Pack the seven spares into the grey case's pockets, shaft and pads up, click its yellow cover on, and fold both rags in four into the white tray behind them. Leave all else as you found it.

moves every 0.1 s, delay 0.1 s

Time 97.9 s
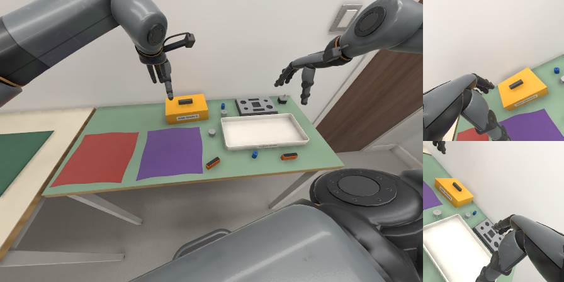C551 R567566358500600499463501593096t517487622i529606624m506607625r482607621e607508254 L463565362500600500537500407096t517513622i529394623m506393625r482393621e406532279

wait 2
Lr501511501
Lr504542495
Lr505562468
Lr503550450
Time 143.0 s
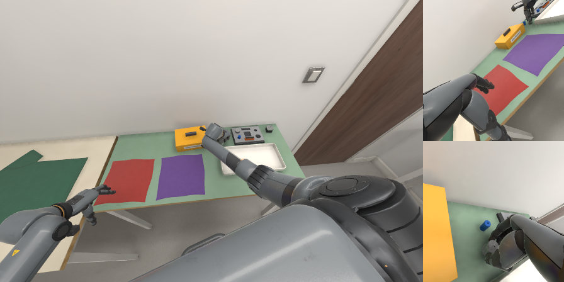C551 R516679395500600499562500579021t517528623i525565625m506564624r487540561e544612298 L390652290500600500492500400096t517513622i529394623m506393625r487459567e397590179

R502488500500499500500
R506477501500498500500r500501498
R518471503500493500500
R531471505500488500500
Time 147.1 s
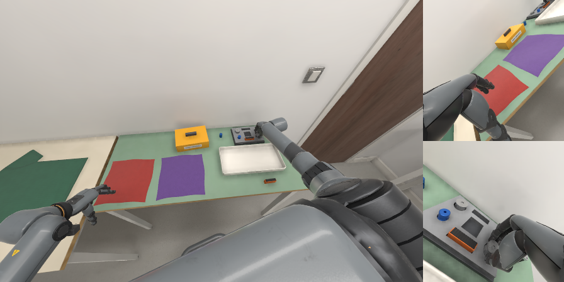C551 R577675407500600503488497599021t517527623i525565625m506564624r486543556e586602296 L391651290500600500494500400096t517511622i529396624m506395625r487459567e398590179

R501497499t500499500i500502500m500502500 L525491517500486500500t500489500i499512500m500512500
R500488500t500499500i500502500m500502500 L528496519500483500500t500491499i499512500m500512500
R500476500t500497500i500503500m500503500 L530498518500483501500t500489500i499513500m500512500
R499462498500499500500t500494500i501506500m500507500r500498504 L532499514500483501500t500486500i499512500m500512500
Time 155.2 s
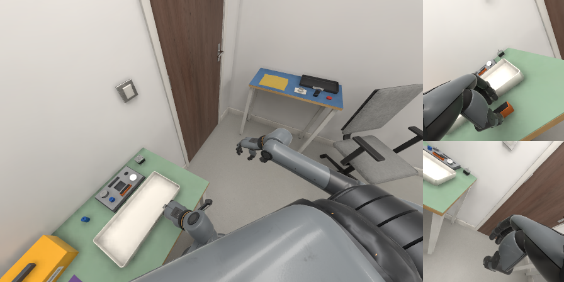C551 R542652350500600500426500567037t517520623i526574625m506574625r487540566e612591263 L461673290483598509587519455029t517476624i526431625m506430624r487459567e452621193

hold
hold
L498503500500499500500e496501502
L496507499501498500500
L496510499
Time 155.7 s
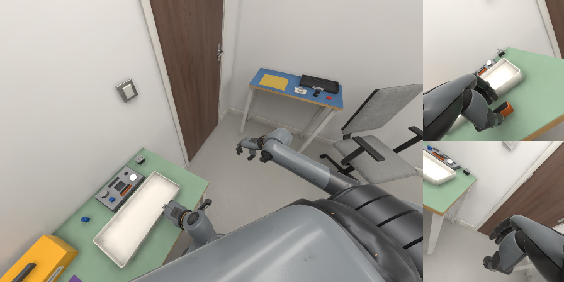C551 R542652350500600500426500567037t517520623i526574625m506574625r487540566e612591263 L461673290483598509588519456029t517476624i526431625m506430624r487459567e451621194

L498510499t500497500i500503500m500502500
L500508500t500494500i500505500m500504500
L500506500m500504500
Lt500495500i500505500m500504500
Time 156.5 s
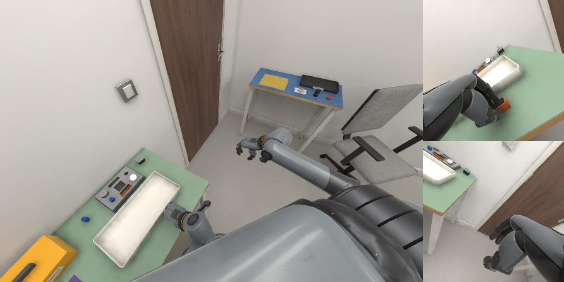C551 R542652350500600500426500567037t517520623i526574625m506574625r487540566e612591263 L460678290483598510588520457014t517469624i525438625m506437624r487459567e451621194

Lt501492498i500505499m500502499r500500499
Lt502484495i499508497m500505497r500500497
Lt502479493i499511497m500508496
Lr500500497
Li499510497r500500497
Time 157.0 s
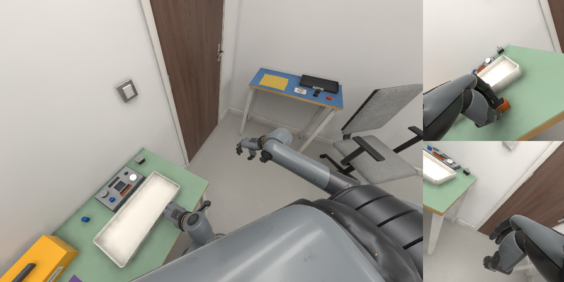C551 R542652350500600500426500567037t517520623i526574625m506574625r487540566e612591263 L460678290483598510588520457011t517467623i525440625m506439624r487459564e451622194

L500498500t503481493r500500497
L499489500r500500497
L496478502
L485471506i499511496r500499497
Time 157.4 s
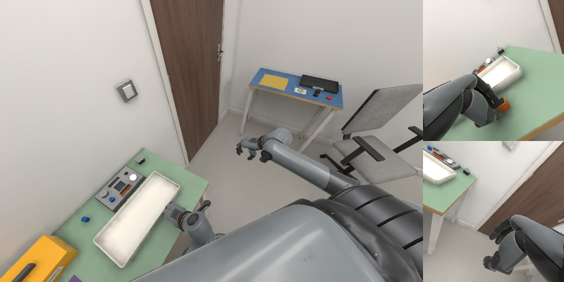C551 R542652350500600500426500567037t517520623i526574625m506574625r487540566e612591263 L460676290483598510588520457011t516467623i525440625m506439624r487459561e451621194

L473470511e484501504
L463478516e477502508
L456488519r500499498e478502509
L453495520
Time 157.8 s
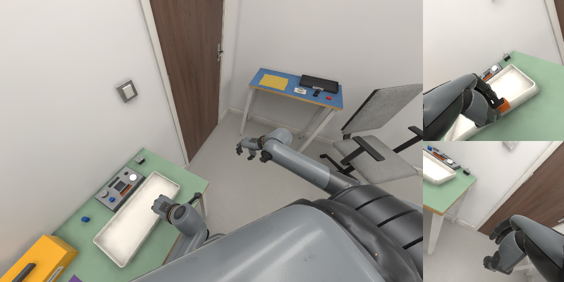C551 R542652350500600500426500567037t517520623i526574625m506574625r487540566e612591263 L449664294483598510588520457011t516467623i525440625m506439624r487458558e445622195

L453498520500501501500
L453499520501501501500
L453500519
L452499520501500501500
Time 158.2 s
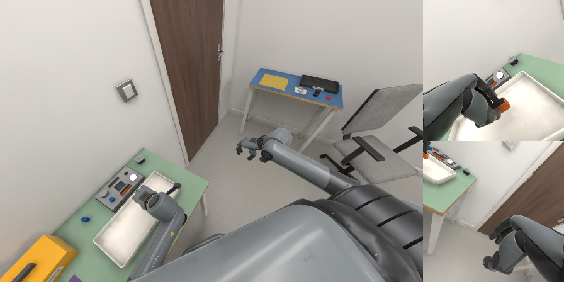C551 R542652350500600500426500567037t517520623i526574625m506574625r487540566e612591263 L431663302483598510587520456011t516467623i525440625m506439624r486458556e437622199

L453500520e478497514
L454500520e477496515
L452499520
L453499519501501501500
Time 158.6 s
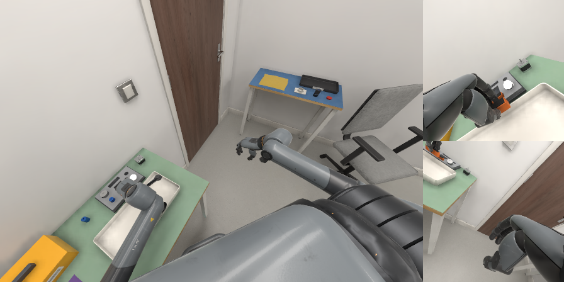C551 R542652350500600500426500567037t517520623i526574625m506574625r487540566e612591263 L408664311482598510587521456011t516467623i525440625m506439624r486458556e428621205

L453500519
L454502519
L456504519
L461507517
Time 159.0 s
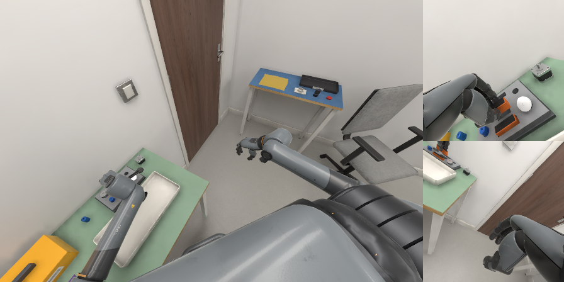C551 R542652350500600500426500567037t517520623i526574625m506574625r487540566e612591263 L390664319481598511587522455011t516467623i525440625m506439624r486458556e420619213

L467509514
L478511510e490495511
L487511506
L494507502
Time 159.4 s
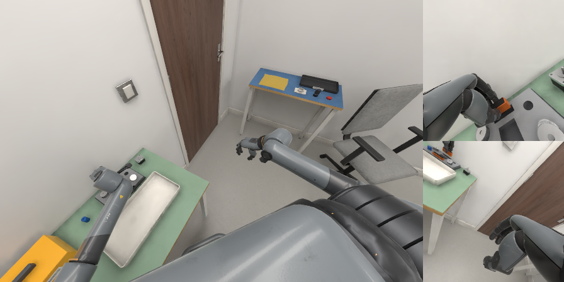C551 R542652350500600500426500567037t517520623i526574625m506574625r487540566e612591263 L373668326481598511587522455011t516467623i525440625m506439624r486458556e415617220

hold
hold
hold
hold
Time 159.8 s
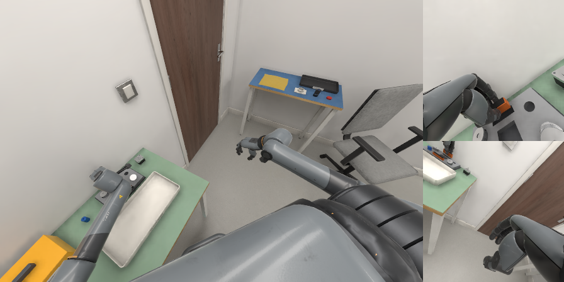C551 R542652350500600500426500567037t517520623i526574625m506574625r487540566e612591263 L372670327481598511587522455011t516467623i525440625m506439624r486458556e414616221

L501502499
L503503498t504481494
L503503498499500500500
L501503499
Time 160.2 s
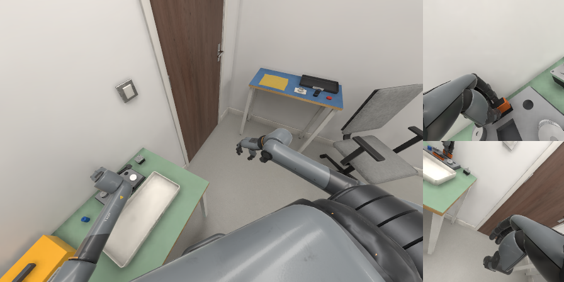C551 R542652350500600500426500567037t517520623i526574625m506574625r487540566e612591263 L372670326481598511587522455011t517467623i525440625m506439624r486458556e415617221

L500504500
L500505500
L500505500
L500505500
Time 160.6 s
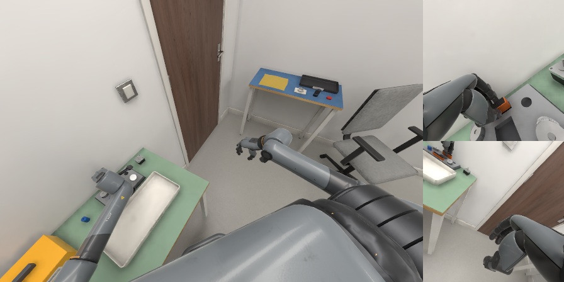C551 R542652350500600500426500567037t517520623i526574625m506574625r487540566e612591263 L373672326481598511587522455011t517467624i525440625m506439624r486458556e415617221

L500505500
L501505500
hold
L500500500
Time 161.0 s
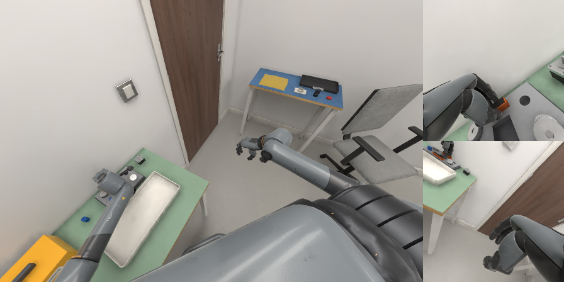C551 R542652350500600500426500567037t517520623i526574625m506574625r487540566e612591263 L372674326481598511587522455011t517466624i525440625m506439624r486458556e415617222

hold
hold
hold
hold
hold
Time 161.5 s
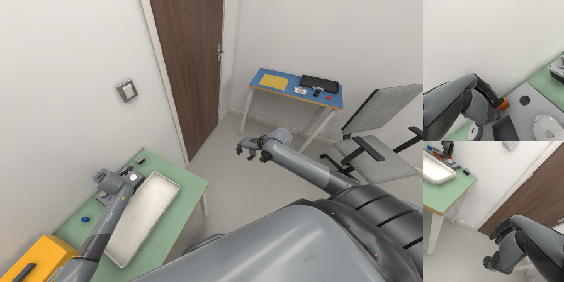C551 R542652350500600500426500567037t517520623i526574625m506574625r487540566e612591263 L373674326481598511587522455011t517467624i525440625m506439624r486458556e415617222

R507493501500499500500t500498500i500502499m500502500 Lt502489497i499507498m500504498
R517488503500497500500 Lt500498500i500501500m500501500
R530491504500495500500t500498500i500502500 L500499499t500501500i500499500m500499500
R539496506500494500500 L501497499t500501500i500499500m500499500
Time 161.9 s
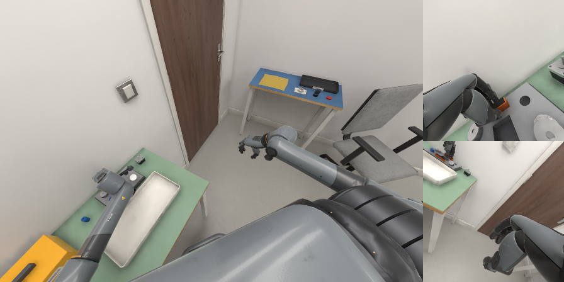C551 R546649351500600501424500565040t517519623i526575624m506575625r487540566e614587263 L373674326481598511587522455012t517467624i525439625m506439624r486458556e415617222

R539500506500495500500 L502489499t500502500i500498500m500498500
R534504506500495500500 L503478499t500502500i500497500m500497500
R523508504 L506466497t500505500i501495500m500495500r500501503
R513510502499498500500 L510459493500501499500t500504499m500497500r500501505
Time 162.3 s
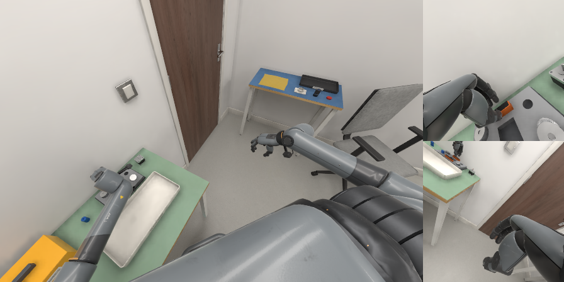C551 R561649354500600501419499559041t517518623i526576625m506576625r487540566e618579263 L373669326481598511587522455017t517470624i525436625m506436624r486458556e415617220

R506507500 L513459488499506499500r500500506e493496482
L512465483497511499500r500501506e489493475
L510476481497515499500i500500499r500501505e488492472
L508486480497516498500e487490471
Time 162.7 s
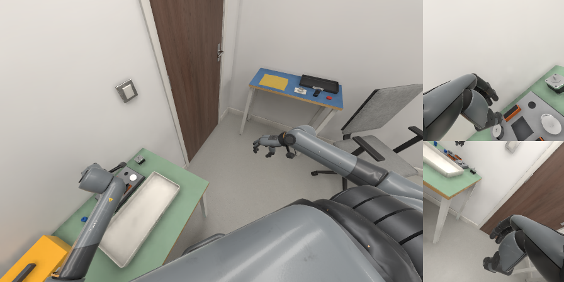C551 R565652354500600500418500557041t517518623i526576625m506576625r487540566e618579263 L379650320483598511581520445024t517474623i525433625m506433624r487459564e412616212

L507492481497517498500r500500502
L506495482496518498500
L506497482496518498500
L506498482497517498500
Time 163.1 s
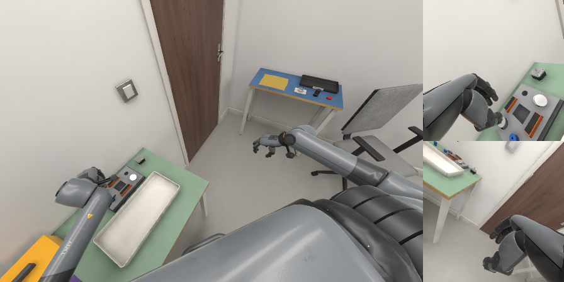C551 R565652354500600500418500557041t517518623i526576625m506576625r487540566e618579263 L382647312488599510564515425024t517474623i525433624m506433624r487459566e407610200

L505499482497517498500
L504500483497517498500
L504501483497517497500
L505501483497517497500
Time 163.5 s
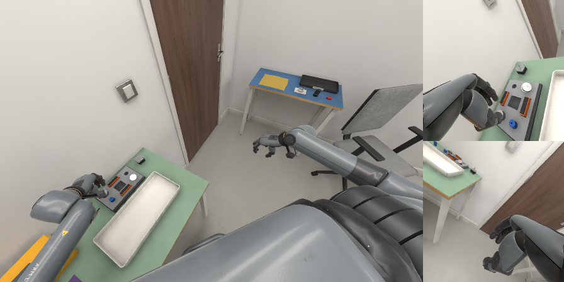C551 R565652354500600500418500557041t517518623i526576625m506576625r487540566e618579263 L385647304493599508543510410024t517474623i525433624m506433624r487459566e401601189

L505501483497517498500
L505501482497517498500
L504502482497517498500
L504503484497516498500e482463494
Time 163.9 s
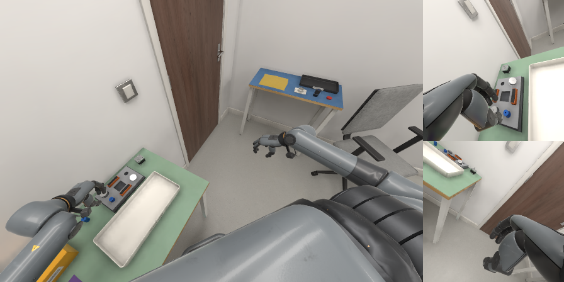C551 R565652354500600500418500557041t517518623i526576625m506576625r487540566e618579263 L387647297497600505521506402024t517474623i525433624m506433624r487459566e395589182

L503505486497515498500e483465498
L503506488497513499500
L502508491498509499500
L501508494499505499500
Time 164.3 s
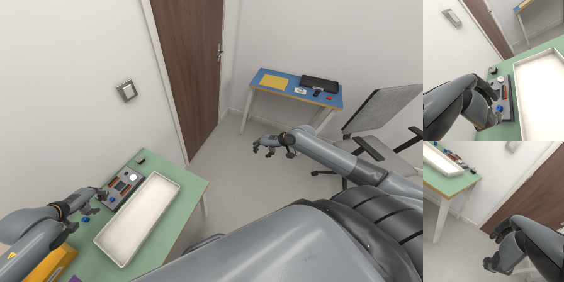C551 R565652354500600500418500557041t517518623i526576625m506576625r487540566e618579263 L389650290499600501497501400024t517474623i525433624m506433624r487459566e388575180

R500500500 L500506497
L500502499500501500500
hold
hold
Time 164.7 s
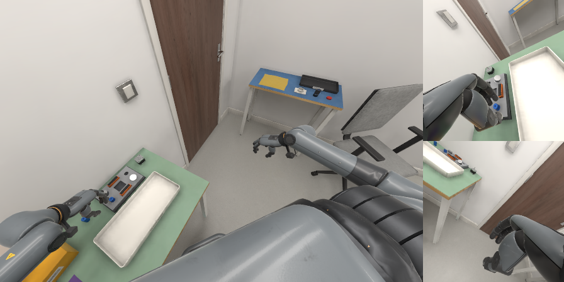C551 R565652354500600500418500557041t517518623i526576625m506576625r487540566e618579263 L389652289500600501494501400024t517474623i525433624m506433624r487459566e387574181

hold
B500500504
B500500512
B500500521
B500500530
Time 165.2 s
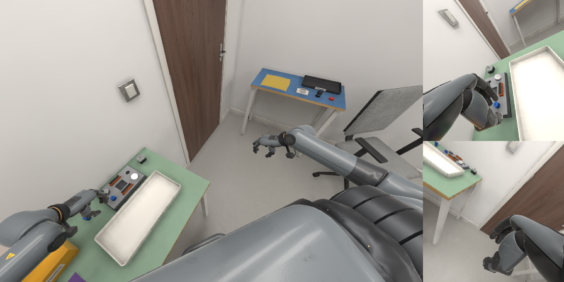C551 R565652354500600500418500557041t517518623i526576625m506576625r487540566e618579262 L389652289500600501494501400024t517474623i525433624m506433624r487459566e387573182

R499500500 B500500537
L499500499 B500500545
R499500500 B500500551
B500500558
